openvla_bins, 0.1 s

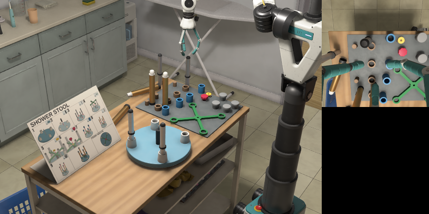R 146 -306 2553, 0 85 53, 39 49 -78, 52, tips 0 -33 199, 29 16 200, -28 16 200. Base. Camera 1383, 0 -84 -54

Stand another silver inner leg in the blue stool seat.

131 126 141 128 128 128 76 128 128 128 128 128 128 128 128 128 128 128 128
